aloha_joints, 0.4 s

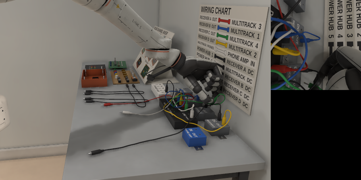R joints -55 72 53 -90 35 35, 676 622 74, 62 -33 -71, 48 88 1, 0, tips 25 53 155, 26 79 157, 9 64 89, -14 61 80, -31 60 72. Torso joints 589. Base. Camera 570 -259 422, -20 92 -34, 98 21 0
[-0.963, 1.264, 0.918, -1.577, 0.608, 0.615, 0.00, 0.025, 0.053, 0.155, 0.026, 0.079, 0.157, 0.009, 0.064, 0.089, -0.014, 0.061, 0.080, -0.031, 0.060, 0.072, 0.589, 0.000, 0.000, 0.000]

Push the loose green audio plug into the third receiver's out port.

[-0.963, 1.270, 0.920, -1.600, 0.606, 0.637, 0.00, 0.025, 0.059, 0.152, 0.027, 0.072, 0.153, 0.009, 0.064, 0.090, -0.014, 0.061, 0.080, -0.031, 0.059, 0.072, 0.589, 0.000, 0.000, 0.000]
